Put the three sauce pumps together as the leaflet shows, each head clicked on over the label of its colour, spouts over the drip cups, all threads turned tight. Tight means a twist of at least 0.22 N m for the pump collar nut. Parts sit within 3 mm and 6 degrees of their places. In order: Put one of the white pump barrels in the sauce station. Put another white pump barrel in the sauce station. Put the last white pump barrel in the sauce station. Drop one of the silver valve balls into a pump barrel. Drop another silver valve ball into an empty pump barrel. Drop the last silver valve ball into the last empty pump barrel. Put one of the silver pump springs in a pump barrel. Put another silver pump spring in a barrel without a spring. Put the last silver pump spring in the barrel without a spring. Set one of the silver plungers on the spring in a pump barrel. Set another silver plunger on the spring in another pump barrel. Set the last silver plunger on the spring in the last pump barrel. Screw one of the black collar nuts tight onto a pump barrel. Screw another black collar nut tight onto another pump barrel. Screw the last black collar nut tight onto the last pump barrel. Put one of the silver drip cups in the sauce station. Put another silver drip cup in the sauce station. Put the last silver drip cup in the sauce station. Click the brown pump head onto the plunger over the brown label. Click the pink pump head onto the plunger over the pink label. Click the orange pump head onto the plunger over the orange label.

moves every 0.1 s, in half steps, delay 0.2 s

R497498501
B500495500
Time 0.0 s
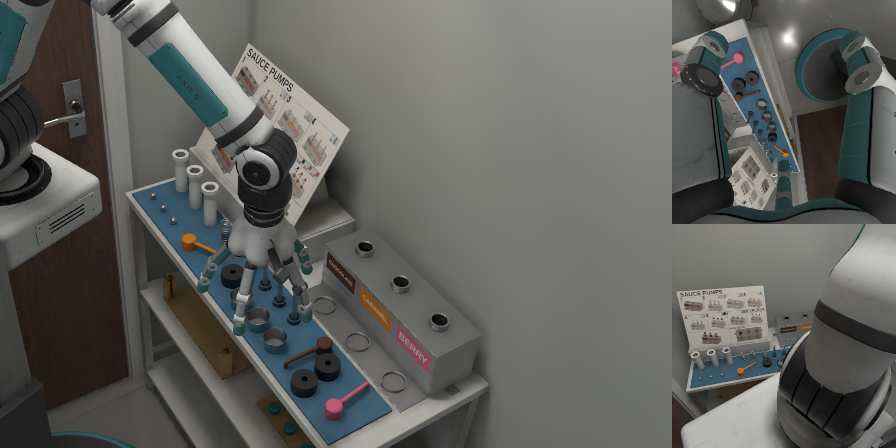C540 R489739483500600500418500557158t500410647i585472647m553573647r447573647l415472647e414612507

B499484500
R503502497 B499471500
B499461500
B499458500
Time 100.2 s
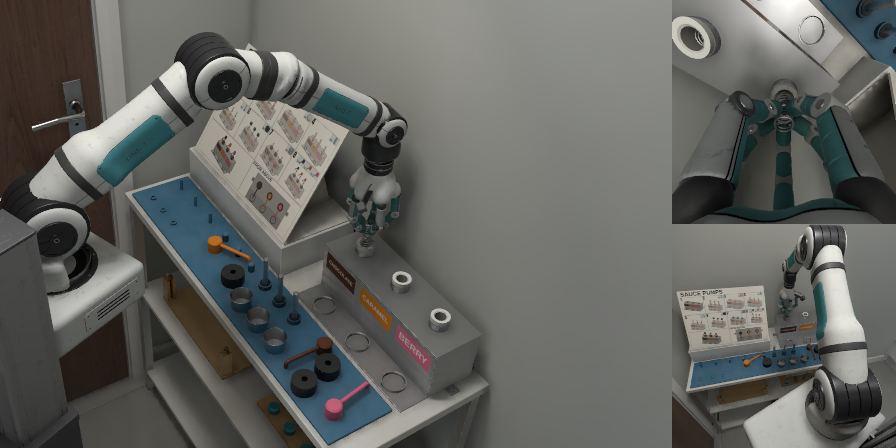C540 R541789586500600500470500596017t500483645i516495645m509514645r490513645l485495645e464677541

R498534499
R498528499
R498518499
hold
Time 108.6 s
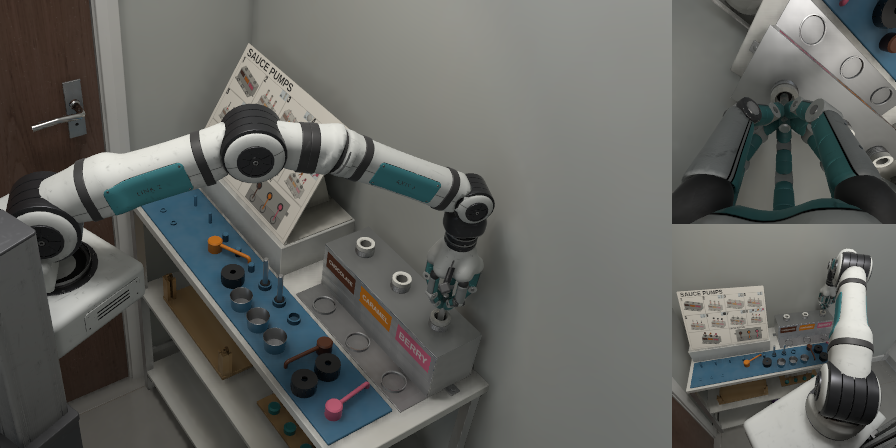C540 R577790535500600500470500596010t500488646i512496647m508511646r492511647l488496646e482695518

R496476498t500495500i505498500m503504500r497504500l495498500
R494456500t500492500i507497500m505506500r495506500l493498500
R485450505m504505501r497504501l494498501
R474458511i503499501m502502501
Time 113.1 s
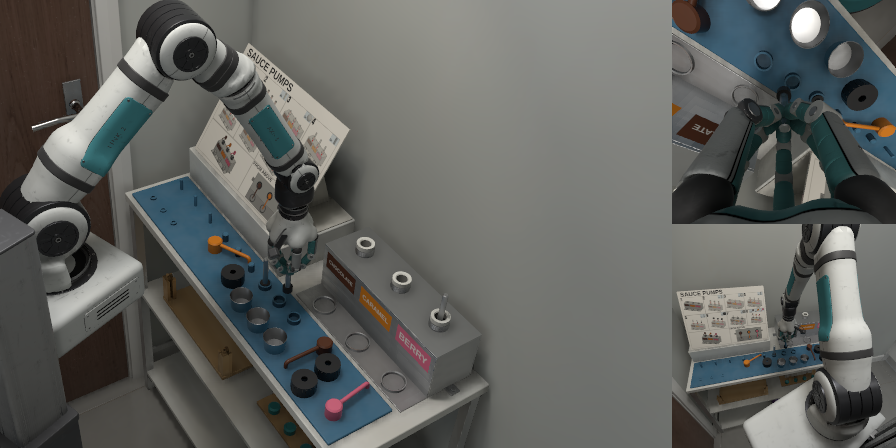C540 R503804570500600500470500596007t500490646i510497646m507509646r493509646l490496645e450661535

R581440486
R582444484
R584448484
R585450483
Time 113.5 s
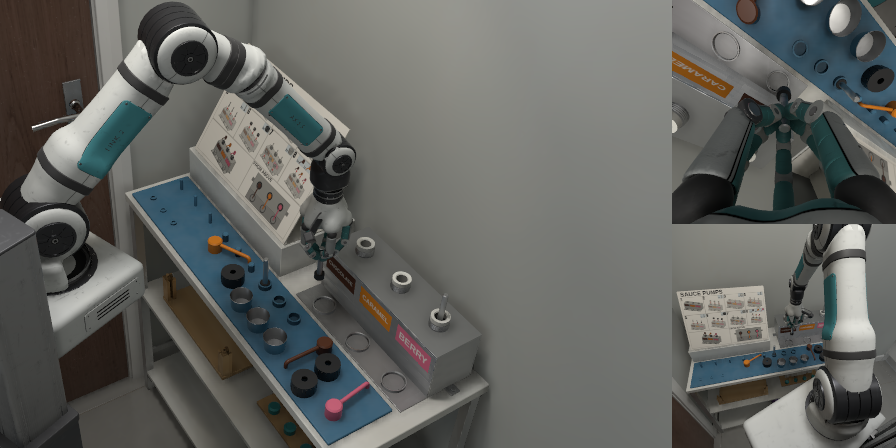C540 R521791567500600500470500596007t500490646i510497646m507509646r493509646l490496645e453662531

R587452483
R587458483i480505486r513485487
R584464484
R572474486
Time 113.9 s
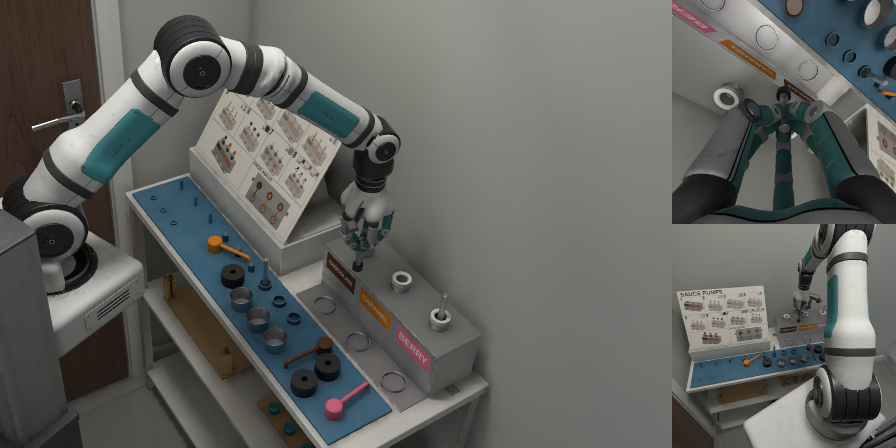C540 R540780564499600500470500596007t500490646i510497646m507509646r493509646l490496645e461667529

R559486487
R542502491
R528512494
R514510497
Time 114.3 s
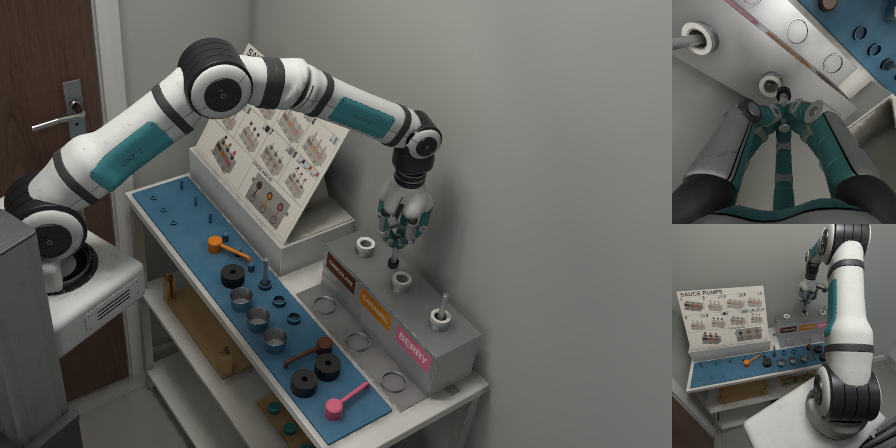C540 R556776561499600500470500596007t500490646i510497646m507509645r493509646l490496645e468676528

hold
hold
Ri479504486
hold
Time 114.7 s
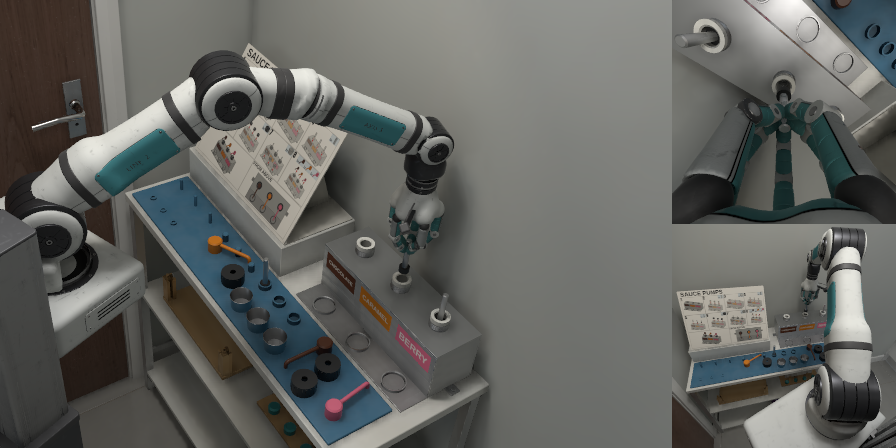C540 R559778561500600500470500596007t500490646i510497646m507509645r493509646l490496645e470678528

hold
R499508497
R499520497
R499524497499500502500
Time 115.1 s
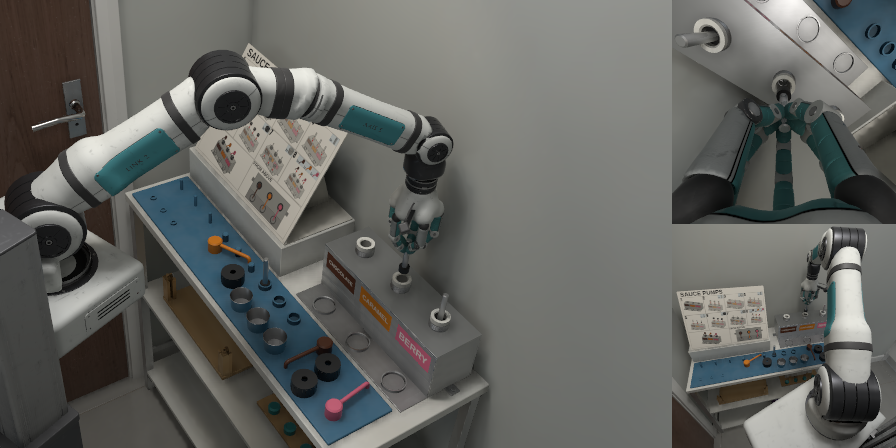C540 R559779560500600500470500596007t500490646i510497646m507509645r493509646l490496645e470678528

R498524499
R498524499
R496526498
R496524498
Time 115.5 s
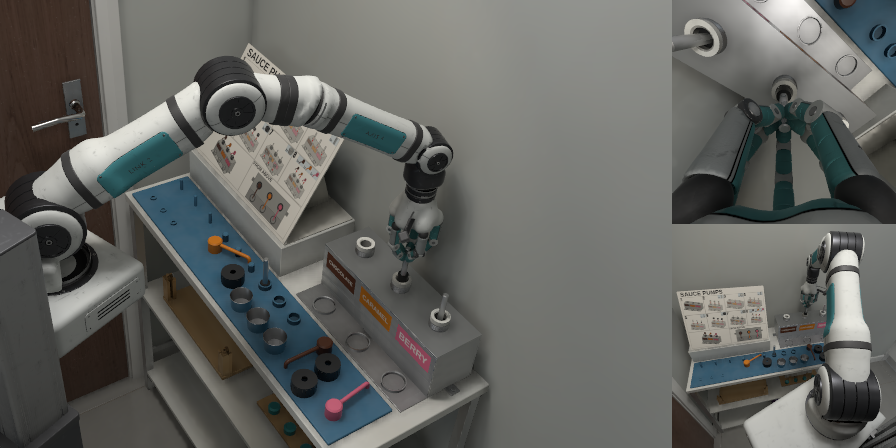C540 R559785560499600500470500596007t500490646i510497646m507509645r493509646l490496645e472681529

R498520499i479504486r514485487l516507489
R498510499
hold
hold
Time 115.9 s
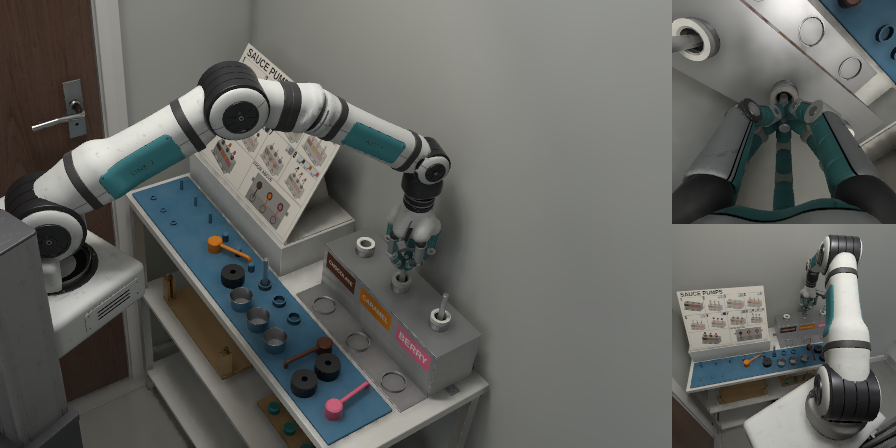C540 R559789560499600500470500596007t500490646i510497646m507509645r493509646l490497645e473683529

R498500499t500507496i489502494m494492495r507492494l508503495
Rt500499500i499500500m500499500r500499500l501500500
R498502499i501500500m500501500r500501500l499500500
Rm500501500r500501500
Rt500500499i500500499m500501499r500501499l499500499
R498496499t500499499i501500499m501501499r499501499
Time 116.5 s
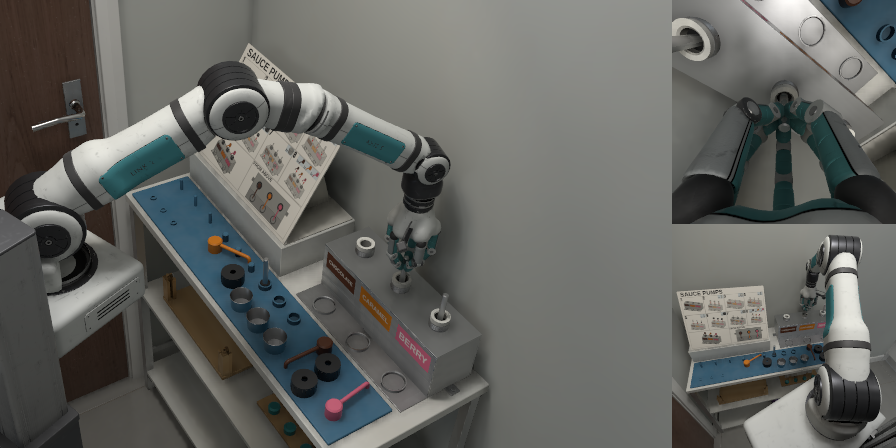C540 R559789560499600500470500596010t500488646i512496647m508511646r492511646l488496646e473683529

R496476498t500495499i505498499m503504499r497504499l495498499
R496456500t500492500i508497499m505506500r496506500l492497500
R488450502t500494501i506498500m503505501r497505501l493498501
R476456505m502502501r498502501l497499502
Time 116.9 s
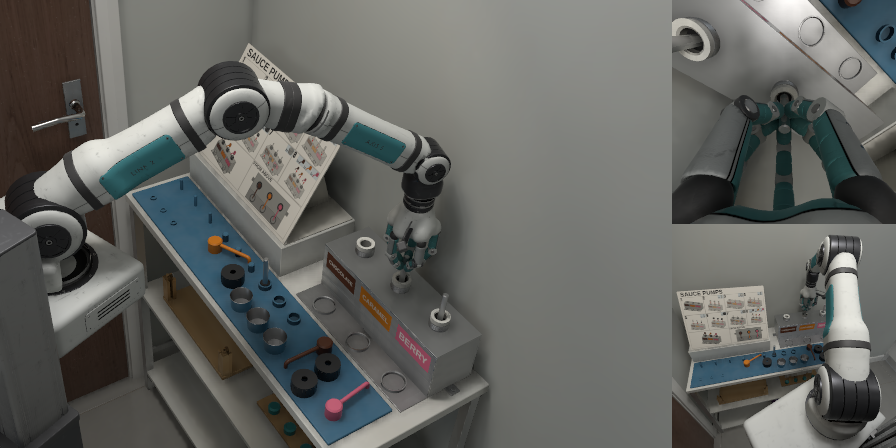C540 R559787560499600500470500596015t500485645i514496646m509513645r491513645l486495645e472681529

R459476511i501500501m500500501
R443496518i500500501
R426510522
R416520526
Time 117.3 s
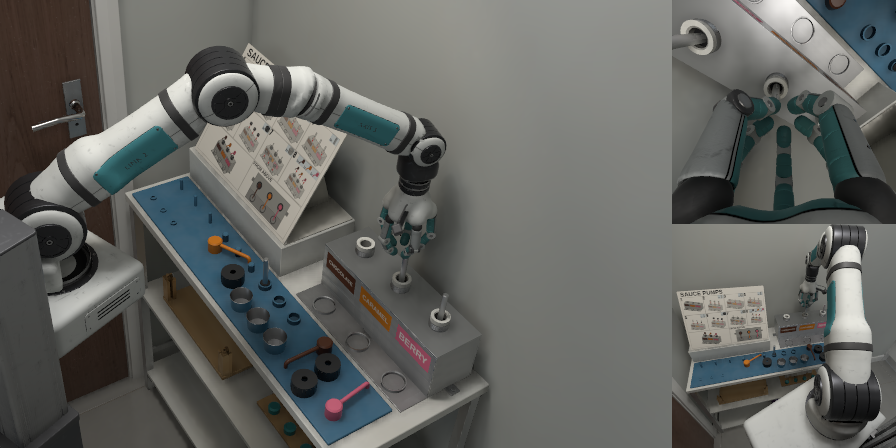C540 R551780563499600500471500596024t500480646i519494646m512516646r488516646l481494647e466673529

R409528528
R406532529
R408534530
R409536528
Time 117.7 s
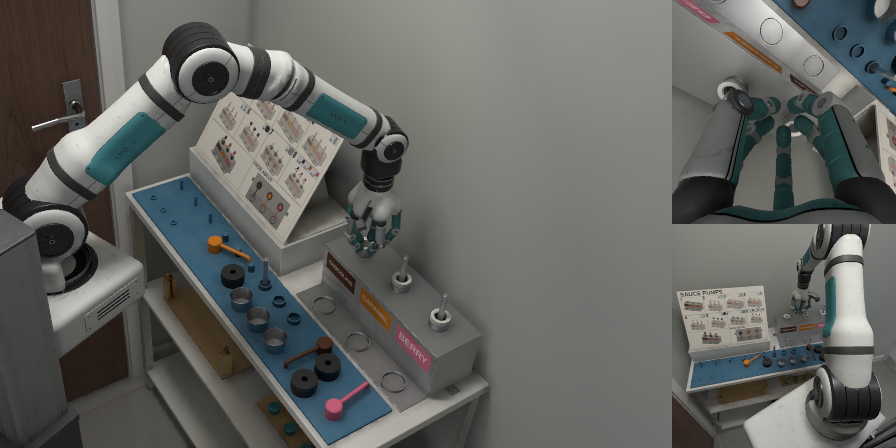C540 R532786569499600500470500596024t500480646i519494647m512516646r488516646l481494647e457665532

R409538528
R409540528501500498500
R411540529
R411540527
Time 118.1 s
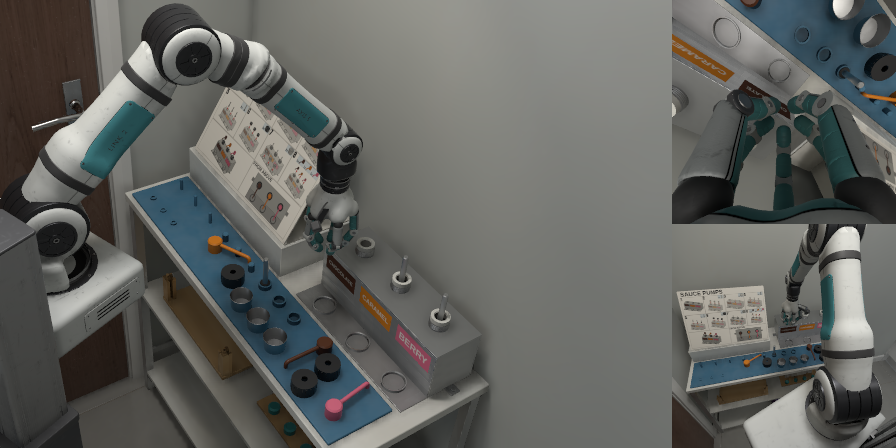C540 R514794575500600500471500596024t500480646i519494647m512516646r488516646l481494647e450662536

R417538525
R422536522
R439528518
R459520511
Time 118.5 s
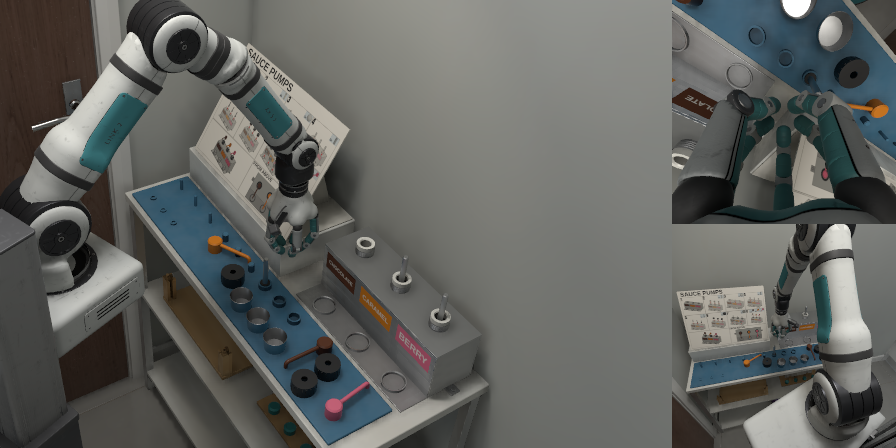C540 R495803581501600500470500596024t500480646i519494647m512516646r488516646l481494647e445661541

R479510504
hold
hold
hold
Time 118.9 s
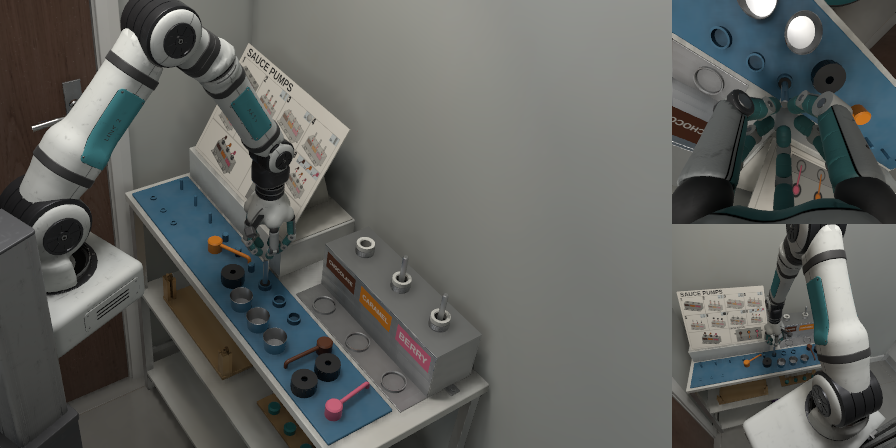C540 R487807584500600500470500596024t500480646i519494647m512516646r488516646l481494647e444661543

hold
R501516498
R501534498
R501536498
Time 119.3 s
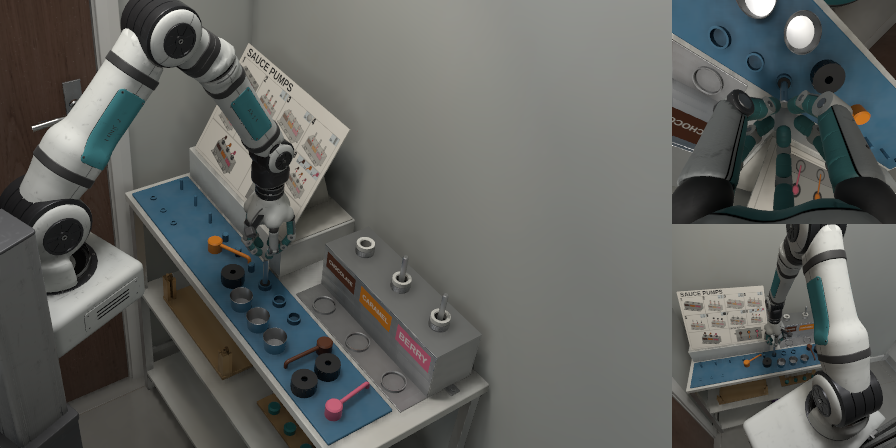C540 R488810584500600500470500596024t500480646i519494647m512516646r488516646l481494647e444662544

R499530497t500501500i498500500m499499500r501500500l502501500
R499526497t500505500i495501500m497496500r503497500l505502500
R499524497
R498514499t500505500i495502500m497496500r502497500l505502500
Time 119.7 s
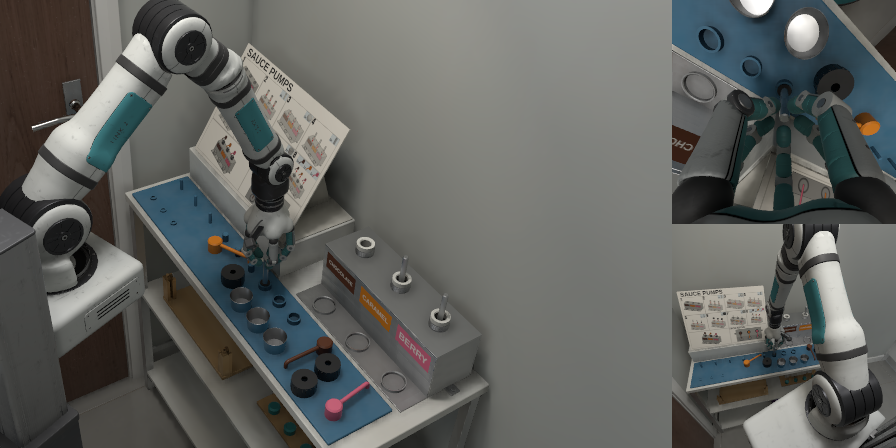C540 R488817584500600500470500596020t500483647i517494647m511514647r489515646l484495647e448667547

Rt500505500i495502500m497496500r503496500l506502500
Rt500505500i495502500m497496500
Rr503496500
R501494498t500502498i495501497m497497497r502498498l505501497
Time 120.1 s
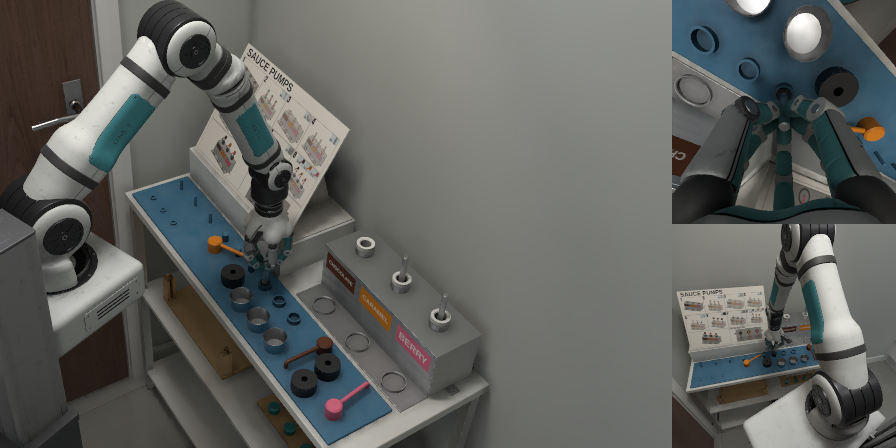C540 R487818584500600500470500596010t500488647i512496648m508511647r492511647l488497648e449668548

R503476497t500507495i488504492m493490492r506491493l513504491
R507454499t500512492i482506487m489485488r510486489l519506487
R524434499t500513492i481506487m489484487r510486489l520506486
R545426501t500513492i480506487m488483487r511486489l521506486
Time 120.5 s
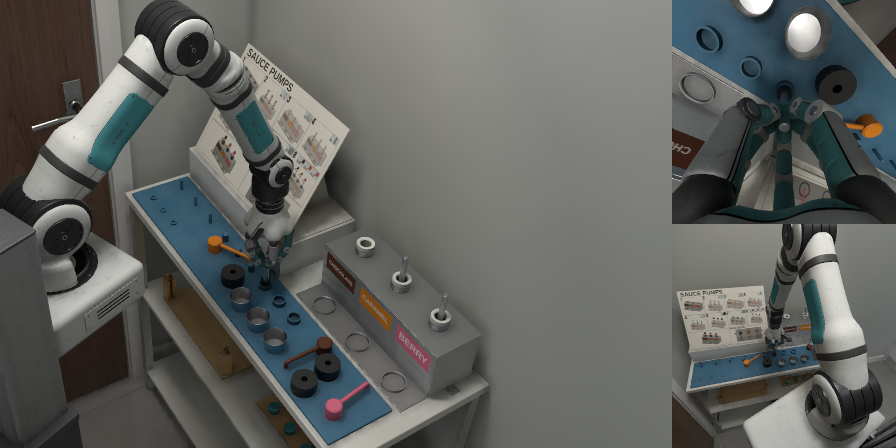C540 R489811584500600500470500595007t500489646i511497646m507510646r493509645l490497646e447665546

R562424501
R573426501i480506486
R579430502l521507486
R584434501
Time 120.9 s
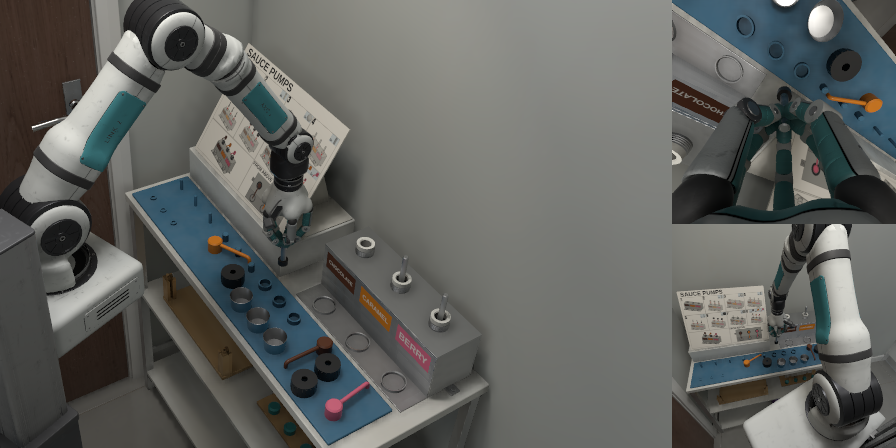C540 R501797584500600500470500596007t500489645i511497646m507510646r493509645l490497646e446661540

R585438502
R585442502
R587448503
R585454502
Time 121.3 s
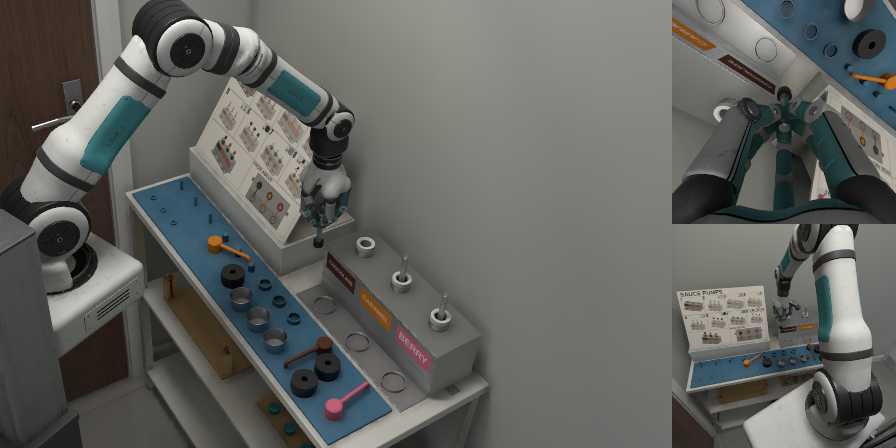C540 R520783585500600500470500595007t500489645i511497646m507510646r493509645l490497646e450663538

R573466501
R558482500
R543500500
R530512499
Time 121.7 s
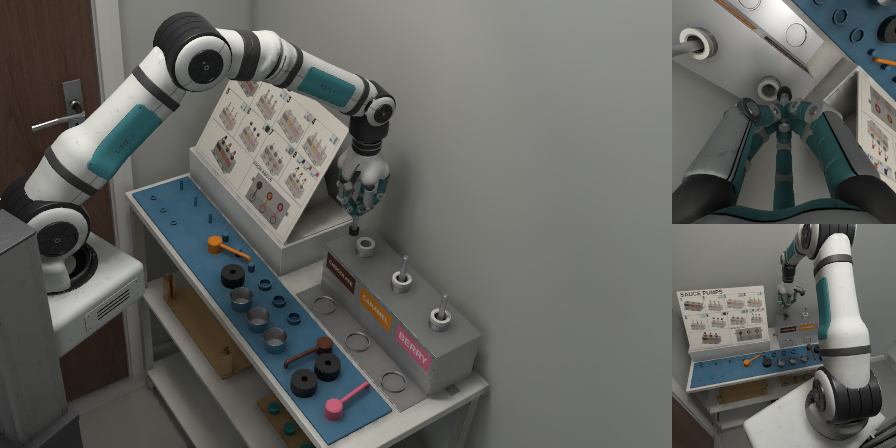C540 R538776586500600500470500595007t500489645i511497646m507510646r493509645l490497646e458669538

R515510500
hold
hold
Rm489482487r510486489
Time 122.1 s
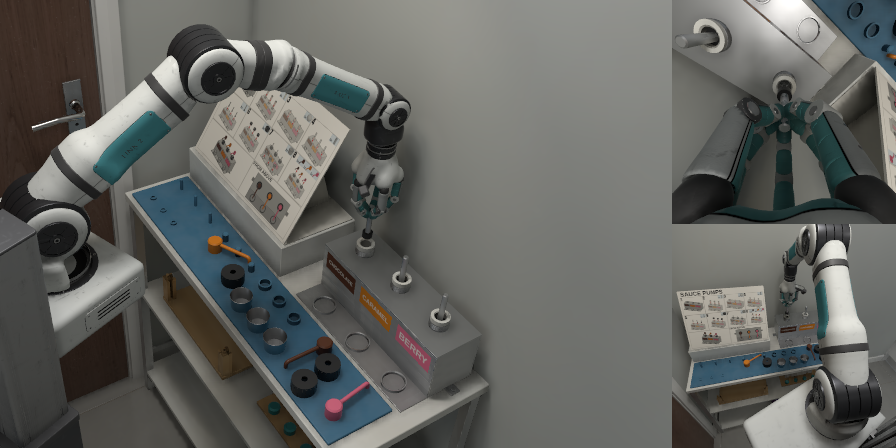C540 R541778586500600500470500596007t500489645i511497646m507510646r493509645l490497646e461673539

R498500499
R499508497
R497518497
R497522497
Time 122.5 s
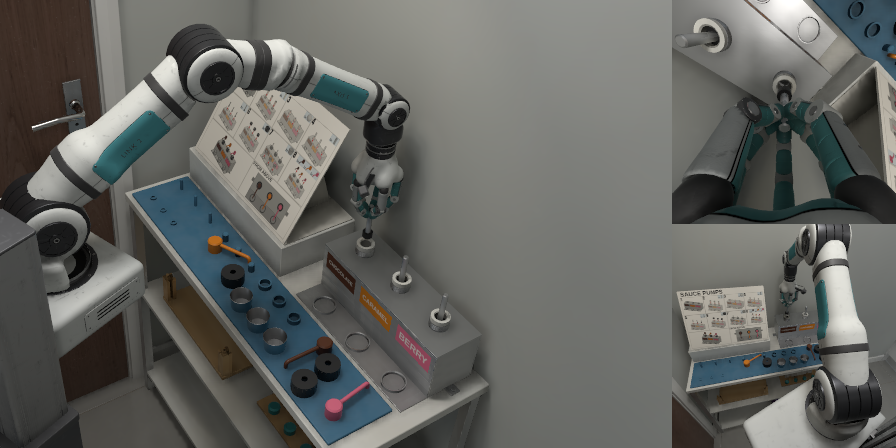C540 R541779586500600500470500596006t500489645i510496646m507509646r493509645l490497646e461673539

R498524499
R498526499
R498528499
R498524499
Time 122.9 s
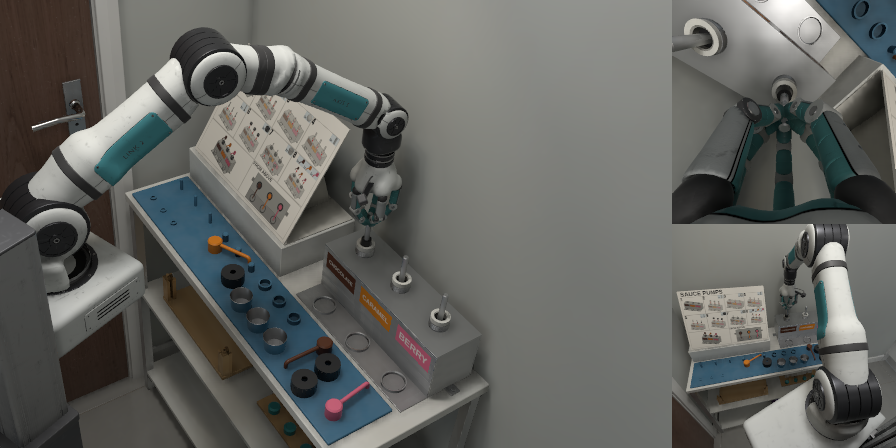C540 R541785586500600500470500596006t500489645i510496646m507509646r493509645l490497646e462675540

R498520499
R498510499
hold
Ri480507486r510487490l521506485
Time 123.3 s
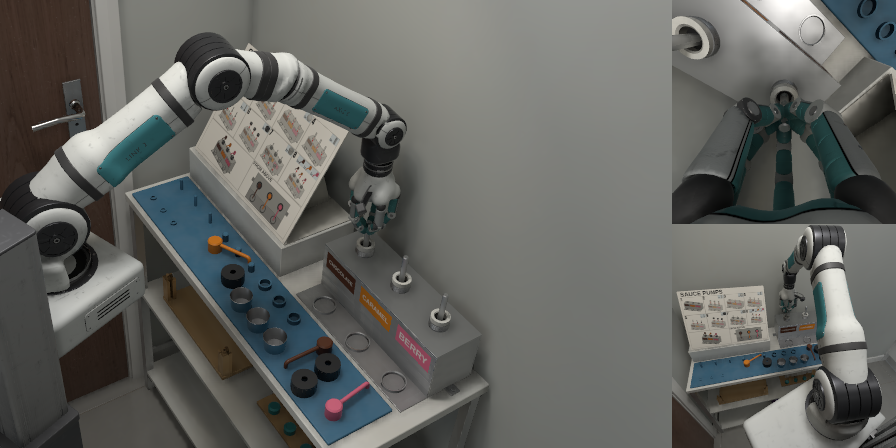C540 R541789586500600500470500596006t500489645i510496646m507509646r493509645l490497646e463677541

R499498497
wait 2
R498500499t500507497i489503494m494491494r505493496l511503494
Rt500501500i499500500m500499500r500499500l501500500
Rt500499500i501500500m500501500r500501500l499500500
R499502497r500501499
Rt500499499i500500499m500500499r500501499l500500499
R498498499t500499499i501500499m501500499r499501499l499500499
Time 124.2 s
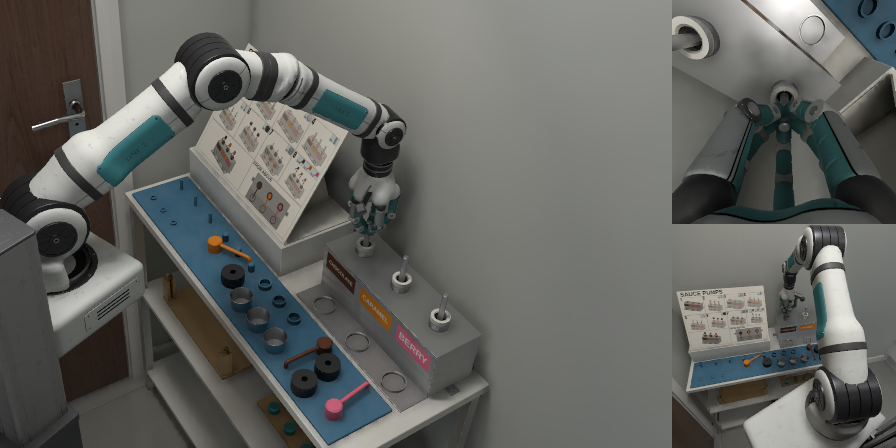C540 R541789586500600500470500596010t500488646i512496647m508511647r492511646l488496647e464677541

R498478499t500495499i505498499m503504499r497504500l495498499
R497458497t500497500i503499500m502502500r498502501l496498500
R494450487t500495501i505498500m503504500r497504501l494498500
R489456474500498500500t500493501i506498501m504505501r496506501l493498501
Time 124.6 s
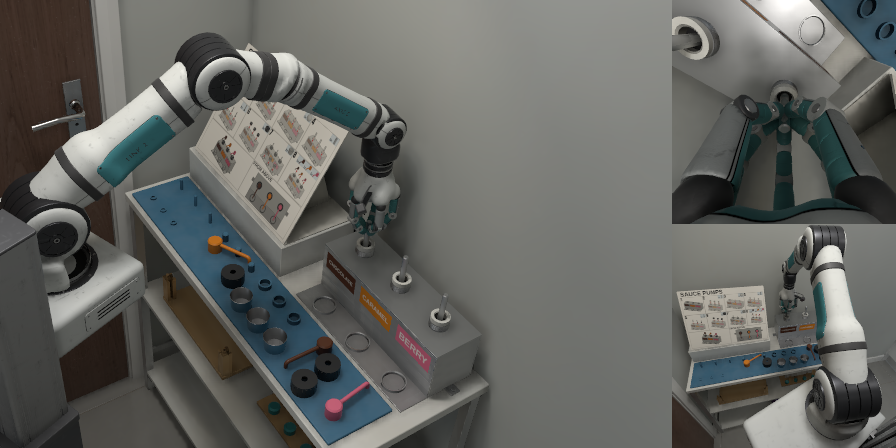C540 R541785586500600500470500596016t500484645i515495646m510513646r490513645l485495646e462675540

R482472458500496500500t500490501i509497501m505508501r494508501l491497501
R476492443t500488501i511496501m506509501r493510501l489496501
R470508425500496500500t500488500i512496500m507510500r492511500l489496500
R464516412500496500500t500488500i512496500m507510500r492511500l488496500
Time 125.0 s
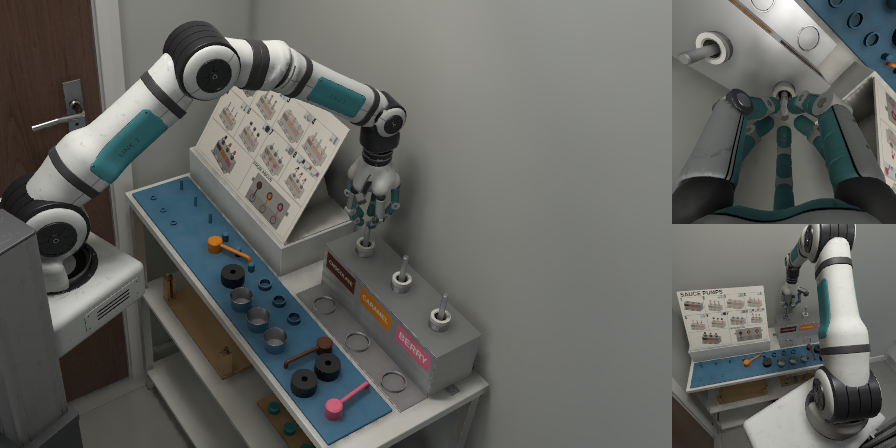C540 R537779577500600500469500595034t500474646i523493647m514520647r485520646l477492647e458668535

R463522410500496500500t500490500i511497500m507509500r493509500l490497500
R463528410499494502500i507498500r496505500
R463534411499494502500
R463536411500496500500
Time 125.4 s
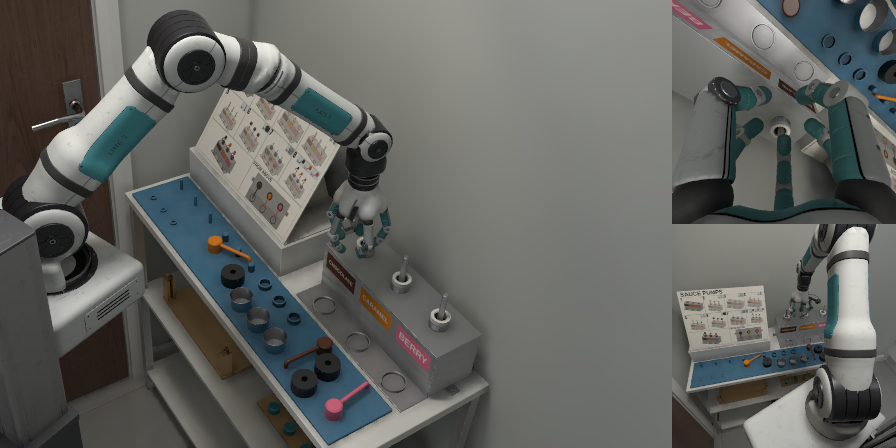C540 R531784560500600501466500594058t500463647i535489647m521529647r478531646l466489647e454661526

R464538412498496499500
R465542415498496499500
R465548417500494500500
R467552417500494500500
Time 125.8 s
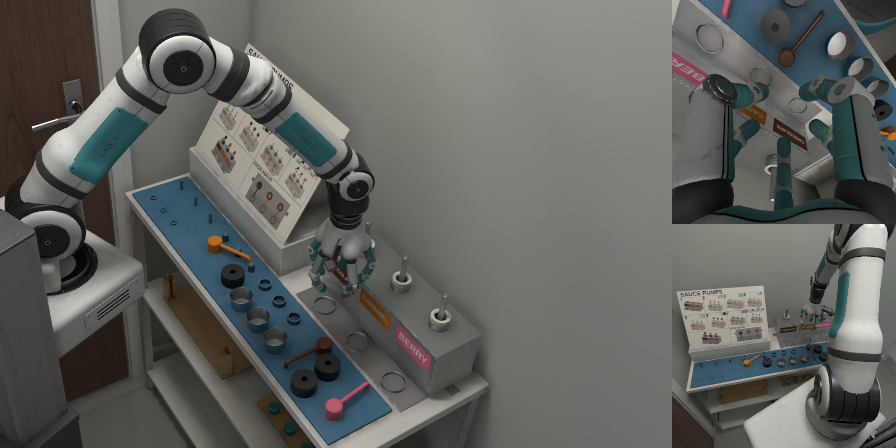C540 R523792541500600500462500593062t500461647i537488647m523531647r477532646l464488647e453658519

R468556420498496499500
R469560427498496499500
R472564437500496500500
R478568448500496500500
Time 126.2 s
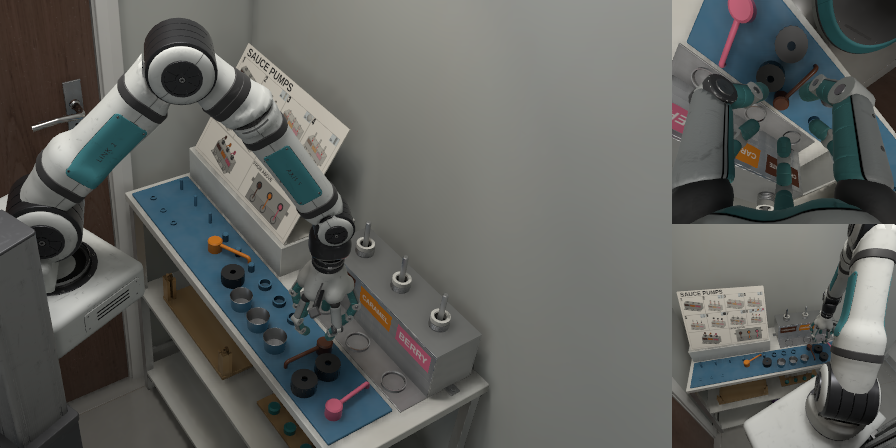C540 R515806522500600500458500591062t500461647i537488647m523531647r477532646l463488647e457660512

R486558466498496499500
R493542484
R496520494
R498504499
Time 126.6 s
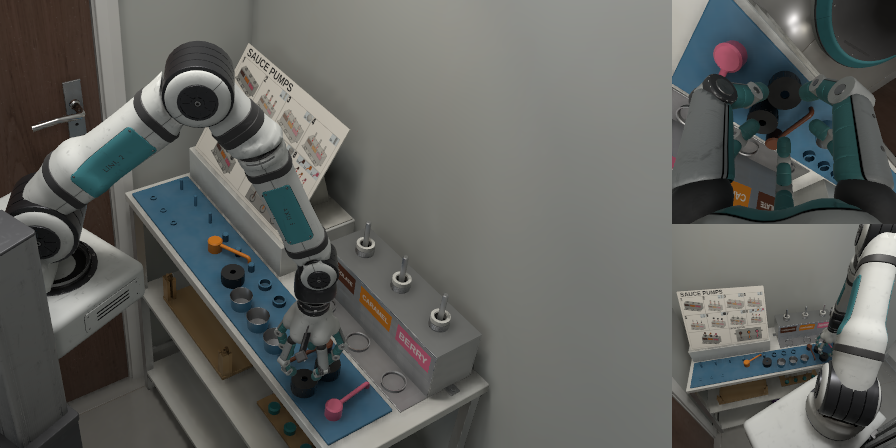C540 R512818514500600500456500590062t500461647i537488647m523531647r477532646l463488647e464667509

hold
hold
R497518501
R497536501
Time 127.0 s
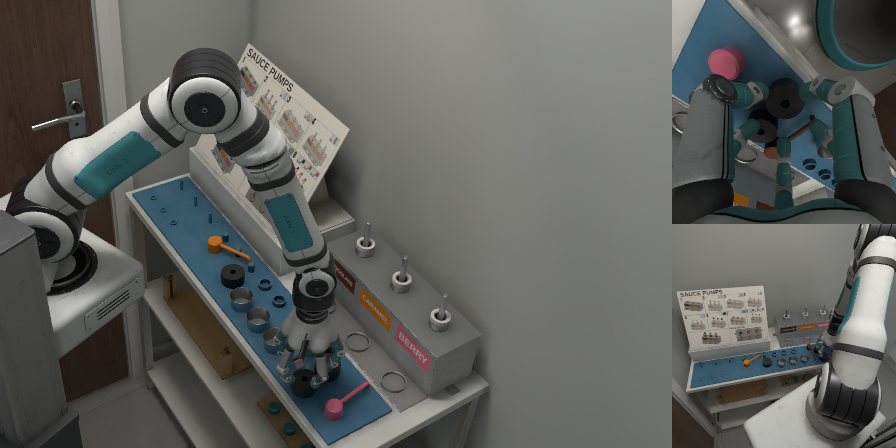C540 R512820514500600500456500590062t500461647i537488647m523531647r477532646l463488647e465667509

R498536499
R498528499t500502500i498500500m499499500r501499500l503501499
R498524499t500505500i495501500m497496500r502497500l506502499
R498522499t500505500
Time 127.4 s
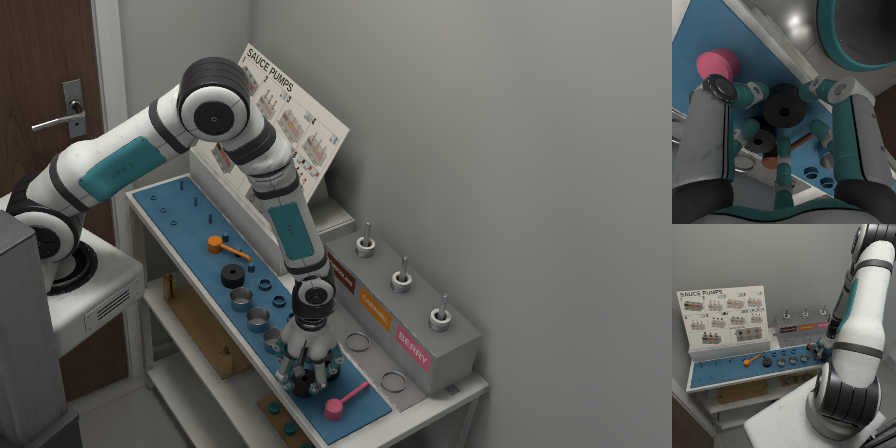C540 R512828514500600500456500590062t500461647i537488647m523531647r477532646l464488647e469672510

R498512499t500505500i495502500m497496500r502497500
Rt500505500i495502500m497496500r502497500l504501500
Rr502497501
Ri500500499m499500500r502497501l499500501
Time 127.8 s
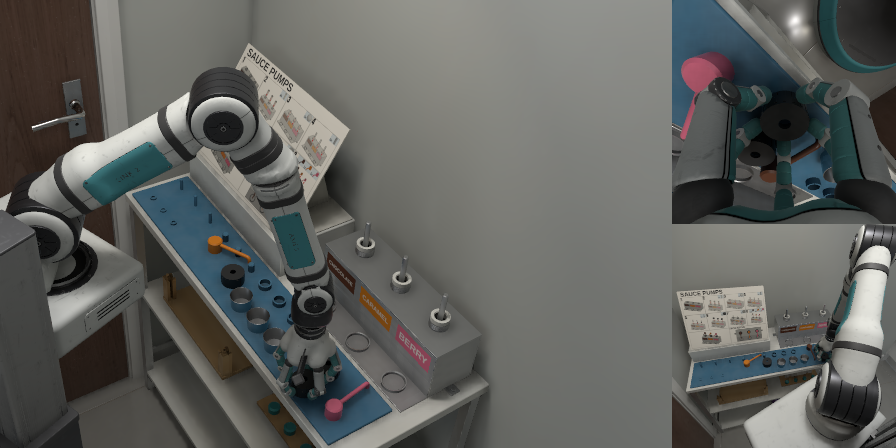C540 R512831514500600500456500590053t500467647i532489647m520528647r479529646l469490646e471675510

R499494502500498500500i498501499m499498499r501500500l501500500
R500470504500492500500t500507497i490503496m494491496r505493496l509503496
R503444510500484500500t500513495i482506493m489484492r510487493l518506492
R508426527500476500500t500515493i479507491m487481490r512484491l521507490
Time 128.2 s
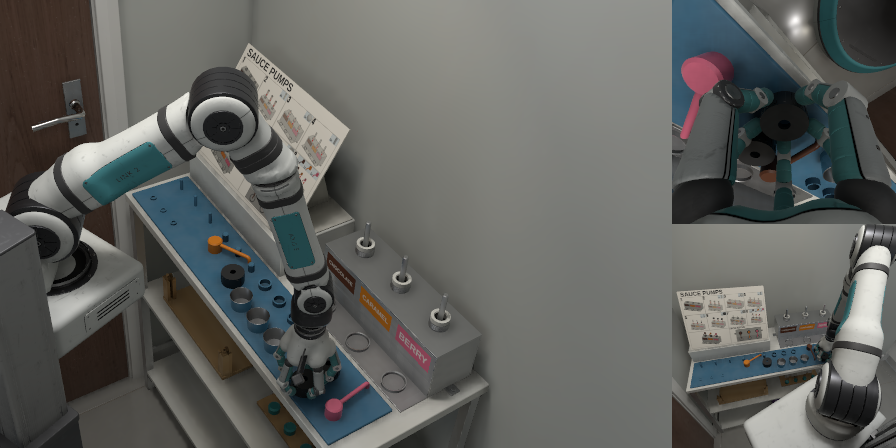C540 R512828514500600500453500588049t500469647i531490646m519527647r481527647l469490647e470673510

R516418545500468500500t500515493i479507490r512484491l521507490
R524418559500464500500
R527422567500462500500t500514494i480506491l520506491
R527428571500462500500m487481490r511483491
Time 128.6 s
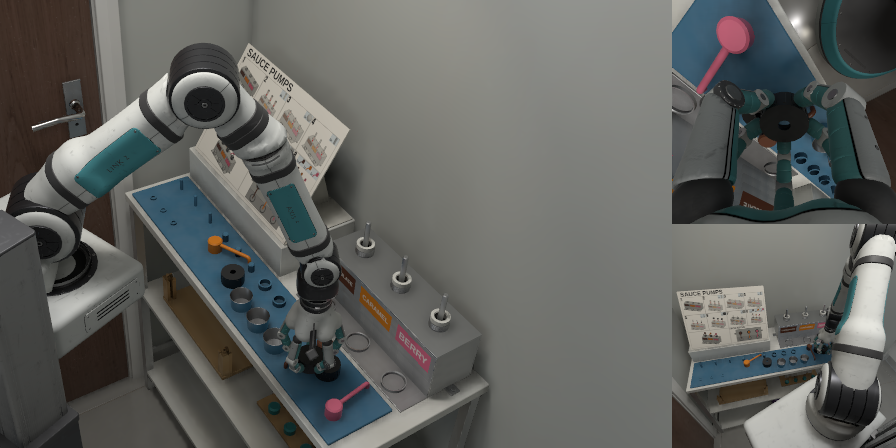C540 R515814521500600500437500578046t500470646i529491646m518526646r481526646l471491646e461663514

R528432574502464501500i479506490l521506490
R529436577501464503500
R531438577500464500500
R530442579500464500500
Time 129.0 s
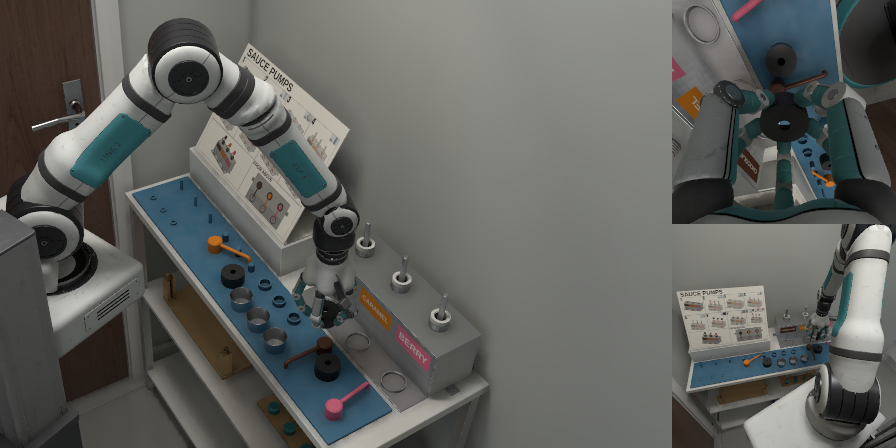C540 R521798538500600500418500557046t500470646i529491646m518526646r481526646l471491646e455660520

R530444581502464501500
R532446582502462501500
R533448583500462500500
R535452585500464500500i480506491r511484492l520506491
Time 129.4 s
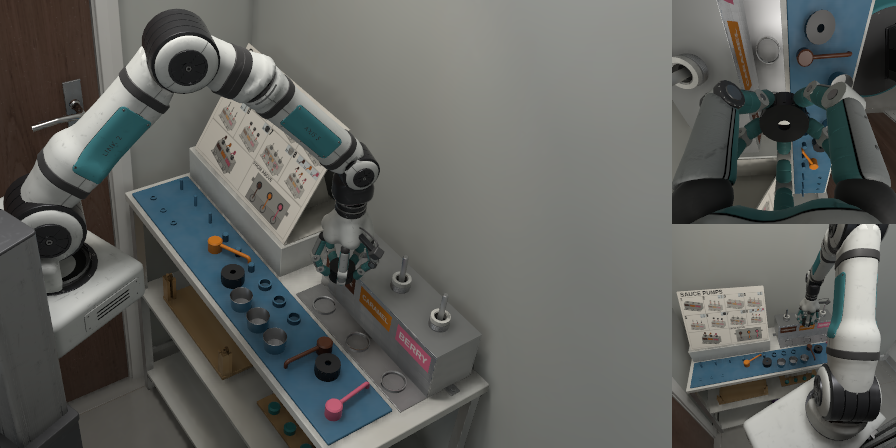C540 R528786556500600500405500532046t500470646i529491646m518526646r481526646l471491646e454661526

R533458584503466499500
R530466579503468499500
R526478569500472500500
R519496553500476500500
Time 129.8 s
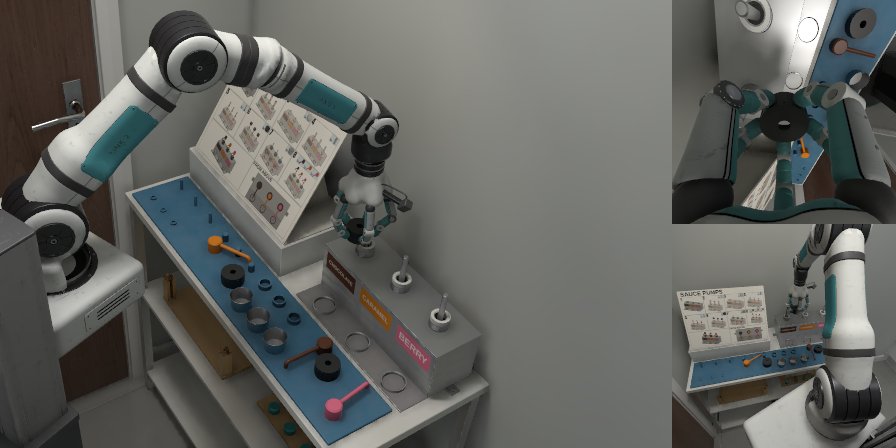C540 R536776575500600500400500504046t500470646i529491646m518526646r481526646l471491646e457666534

R515510538503482499500
R508508518503490499500m488482491
R500500504
hold
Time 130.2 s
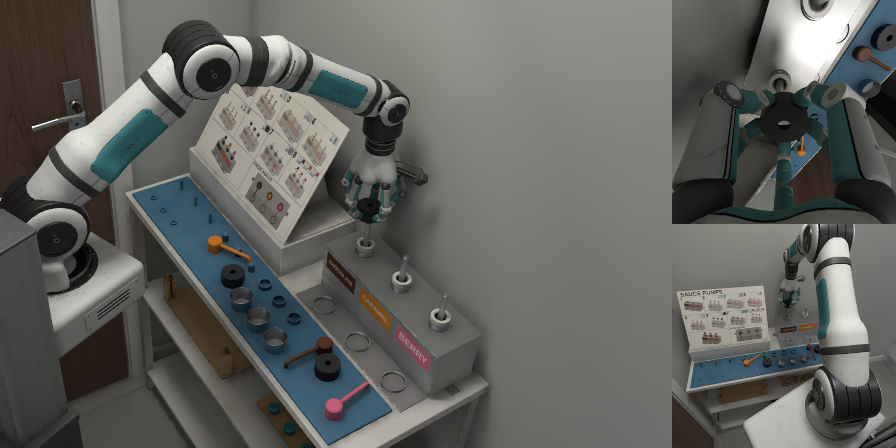C540 R541776586500600500401500488046t500470646i529491646m518526646r481526646l471491646e460672538

hold
R499516497
R499534497
R499542497
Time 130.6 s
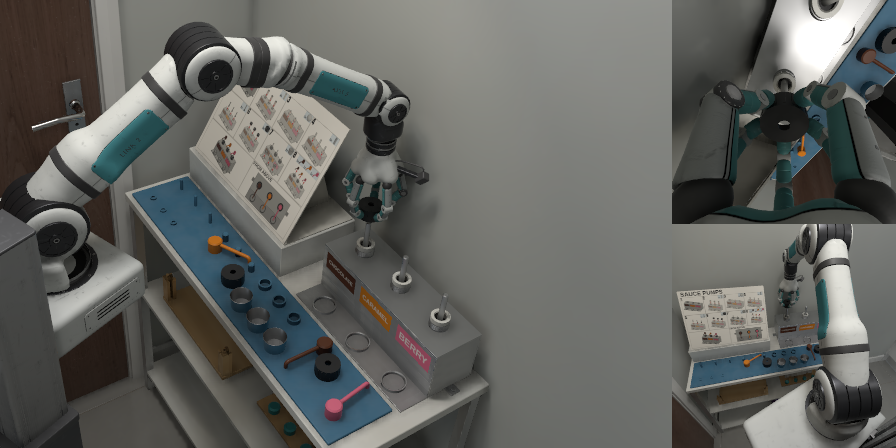C540 R541777586500600500401500488046t500470646i529491646m518526646r481526646l471491646e460672539

R499540497
R498536499
R498528499
R498530499
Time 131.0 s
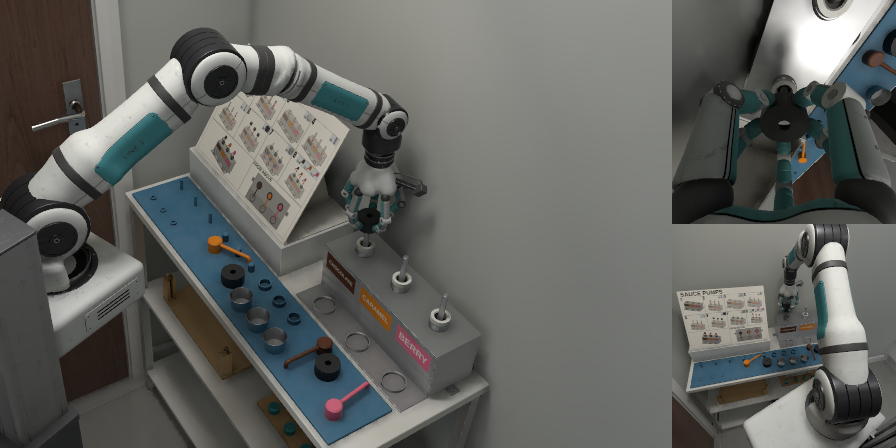C540 R541786586500600500401500488046t500470646i529491646m518526646r481526646l471491646e463676540

R499536497
R499538497
R498534499
R498526499
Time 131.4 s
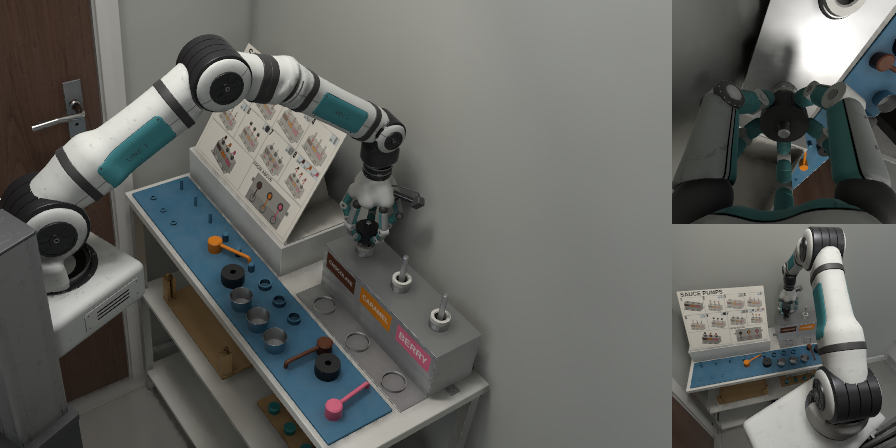C540 R541794586500600500401500488046t500470646i529491646m518526646r481526646l471491646e465680541

R498518499
hold
R498500499
hold
